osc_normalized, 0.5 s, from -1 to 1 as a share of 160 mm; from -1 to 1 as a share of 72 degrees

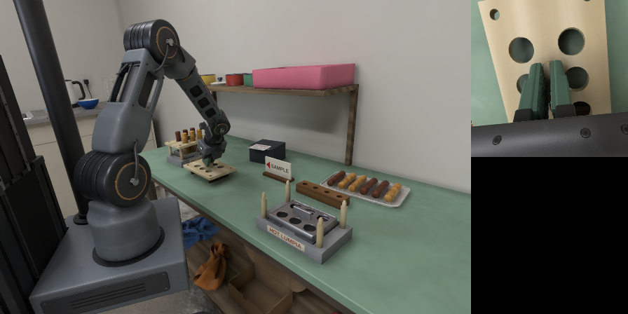R 312 384 811, -20 46 -87, 91 41 1, 7. Base. Camera 189 -555 1155, 23 91 -34, 96 -26 -7

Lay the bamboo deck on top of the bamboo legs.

[0.235, -0.661, 0.263, 0.003, -0.001, 0.006, 1.00, 0.000, 0.000, 0.000]
